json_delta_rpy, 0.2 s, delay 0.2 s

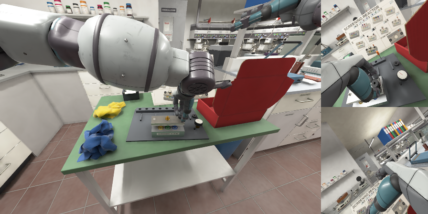R 650 -363 452, 78 57 -26, 62 -75 24, 119, tips 21 -14 152, 30 130 154, 6 130 155. L 637 -187 108, 1 -3 -100, -100 -2 -1, 27, tips 21 -33 153, 34 -81 155, 9 -81 154. Camera 264 -17 405, 83 -16 -54, -19 -98 0

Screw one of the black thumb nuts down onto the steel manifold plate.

{"left": {"position": {"x": 2.3, "y": -0.5, "z": 0.4}, "rotation": {"roll": 0.3, "pitch": 0.2, "yaw": -0.3}, "grip": 0.29}}
